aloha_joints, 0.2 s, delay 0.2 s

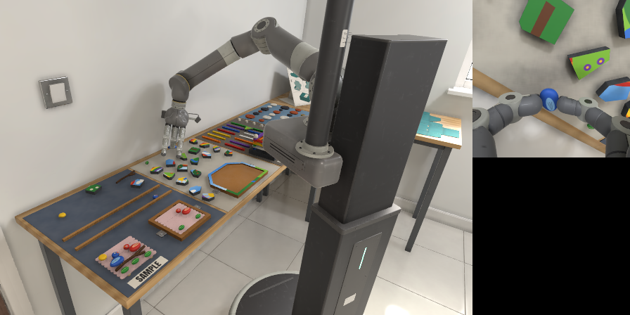R joints 6 71 47 78 -61 56 -126, 649 301 837, -3 20 -98, -93 35 10, 17, tips 0 -23 158, 30 115 164, 0 17 161, -30 115 164. Torso joints 826. Base. Camera -552 644 1414, 78 -43 -45, -46 -88 4
[0.103, 1.240, 0.826, 1.369, -1.071, 0.977, -2.198, 0.11, 0.000, -0.023, 0.158, 0.030, 0.115, 0.164, 0.000, 0.017, 0.161, -0.030, 0.115, 0.164, 0.826, 0.000, 0.000, 0.000]

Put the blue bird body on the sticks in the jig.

[0.089, 1.110, 0.856, 1.614, -1.101, 0.933, -2.083, 0.01, 0.000, -0.022, 0.158, 0.030, 0.116, 0.164, 0.000, 0.015, 0.159, -0.030, 0.115, 0.164, 0.826, 0.000, 0.000, 0.000]
